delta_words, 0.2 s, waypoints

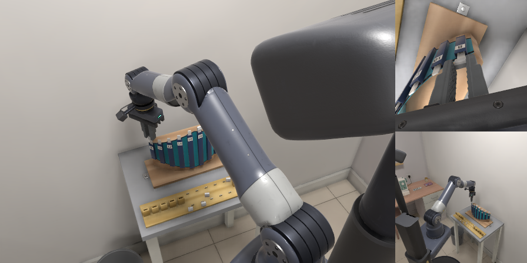R -198 801 843, 0 100 0, -86 0 52, 16. Base. Camera 976, -3 68 73, 100 4 0

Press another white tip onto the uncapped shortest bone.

R down 17 close 16 B500500500
